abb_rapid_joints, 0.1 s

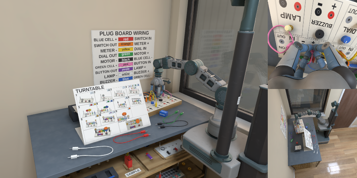R joints 58 -70 55 46 0 78 -53, 661 -32 61, 1 0 -100, 42 91 1, 5, tips 0 -11 156, 10 0 156, 0 13 156, -14 0 156. Torso joints 561. Base. Camera -468 866 610, 81 -49 -33, -51 -86 2
MoveAbsJ [58.4,-70.3,55.3,46.1,0.0,78.0,-53.4], vmax, fine, tool0;
g_MoveTo 5.0;
Set_thumb [0.0,-11.0,155.8];
Set_index [10.3,0.0,156.1];
Set_middle [0.0,13.0,156.3];
Set_ring [-13.8,0.0,155.9];
Set_torso [561.2];
Set_base [0.0,0.0,0.0];

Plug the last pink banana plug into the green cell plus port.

MoveAbsJ [58.0,-70.0,55.9,46.2,0.0,77.9,-53.4], vmax, fine, tool0;
g_MoveTo 0.5;
Set_thumb [0.0,7.0,142.8];
Set_index [-17.2,0.0,133.1];
Set_middle [0.0,-17.5,133.2];
Set_ring [15.2,0.0,133.9];
Set_base [-0.1,0.0,0.0];
